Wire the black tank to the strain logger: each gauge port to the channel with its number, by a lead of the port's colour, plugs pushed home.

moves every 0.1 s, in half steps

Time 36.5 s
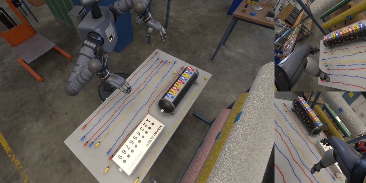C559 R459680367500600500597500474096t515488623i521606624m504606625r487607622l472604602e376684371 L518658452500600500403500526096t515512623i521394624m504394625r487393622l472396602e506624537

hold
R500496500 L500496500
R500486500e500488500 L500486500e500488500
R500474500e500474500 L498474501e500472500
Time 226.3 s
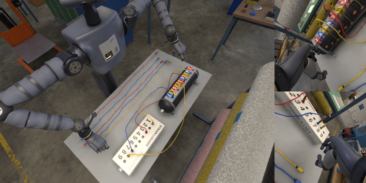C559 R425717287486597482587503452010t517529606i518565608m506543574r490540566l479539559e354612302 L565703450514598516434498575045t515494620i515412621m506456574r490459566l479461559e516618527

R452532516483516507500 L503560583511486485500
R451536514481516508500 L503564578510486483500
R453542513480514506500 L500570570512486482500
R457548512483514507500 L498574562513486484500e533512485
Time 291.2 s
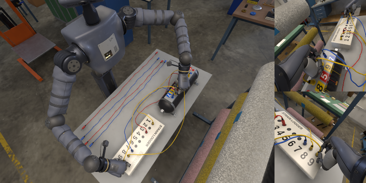C559 R462722265510597524593499463000t517536605i519554607m506545563r490542556l478542551e374672311 L547698366475597494485502599000t517461604i520451605m507455563r490457556l478458551e555636470

L504516499t502490496i501507496m500500502r500501502l500501501
L503506501t500499500i499496501m500501507r500502506l501503503
L503502498t500506502i498488502l501502507
R500528507501498502500 L502502496t500508502i498487502m499500506r500501507
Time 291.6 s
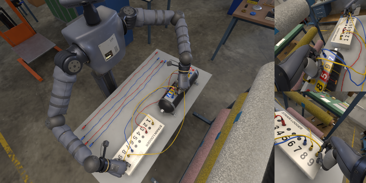C559 R462722265510597524593500463000t517536605i519553607m506545562r490543556l478542551e374672311 L547698367475597496485500599000t517461604i519447605m507456568r490459561l479461555e555635470

Lt500507502i498488503m499500502l500500504
Li498492502m500500502r500501503
Li499499501m500500502r500500502l500500501
L502500496i500502500m500500502
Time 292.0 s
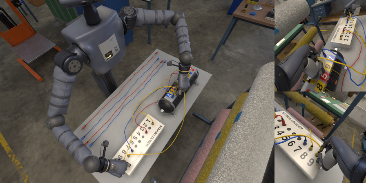C559 R462722265510597524593499464000t517536605i519553607m506545562r490543556l478542551e374672311 L547698367474597496484500599007t517468606i517435608m506456572r490460565l478461559e555635470

L505492497m500500502
L507486495m500500502
hold
L502500496
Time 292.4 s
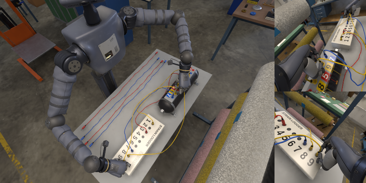C559 R462722265510597524593499464000t517536605i519553607m506545562r490543556l478542551e374672311 L547695367474597495484501599006t517468606i518437608m506457574r490460566l478461559e555635471

hold
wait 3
L505504494
hold
L504504495
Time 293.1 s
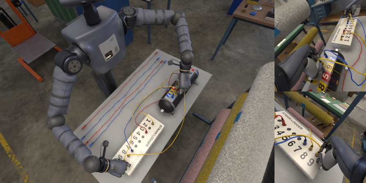C559 R462722265510597524593499464000t517536605i519553607m506545562r490543556l478542551e374672311 L548696366474597495485501599006t517468606i518437608m506457574r490460566l478461559e555635470

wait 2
L504502495t500498500i500504499
Lt500496500i501506500
hold
Lt500497500i500505500
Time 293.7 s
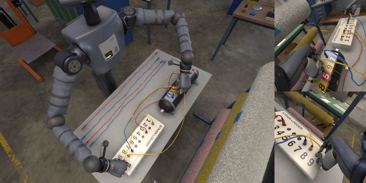C559 R462722265510597524593499464000t517536605i519553607m506545562r490543556l478542551e374672311 L548696366474597495485501599001t517465606i518442608m506456574r490460566l478461559e555635470

Li500505500
Lt500498500i501505500
Lt500498500i501505499
L501504497t500502500i500501499
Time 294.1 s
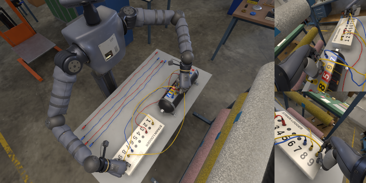C559 R462722265510597524593499464000t517536605i519553607m506545562r490543556l478542551e374672311 L548696366474597495484501599000t517464607i519446609m506456574r490460566l478461559e555635470

L501508497t501494496i501507495m500500499r500500499l501500499
L502514499t502488492i503513491m500500497r500500497l501500497
L501516497t502483490i504517489
L499520498m500500497r500500497
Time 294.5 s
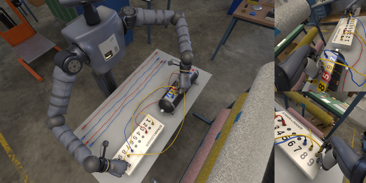C559 R462722265510597524593499464000t517536605i519553607m506545562r490543556l478542551e374672311 L548696366475597495484501599000t518464606i519447608m506456572r490460564l479461557e555635470

L501526497m500500497r500500497l501499498
L501532497m500500497l501499498
R502528506 L500536500m500500497r500500497l500499498
L500530500
